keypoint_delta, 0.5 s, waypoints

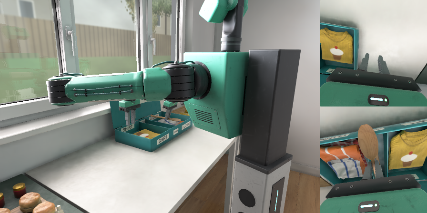R 49 420 1393, -20 97 13, -54 0 -84, 10. L -154 351 1074, 0 100 0, -58 0 -82, 28. Base. Camera 543, 0 24 97, 100 0 0

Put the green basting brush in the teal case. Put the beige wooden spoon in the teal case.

R451516519497501495506501511 L480497419500499498500499498 B500500500
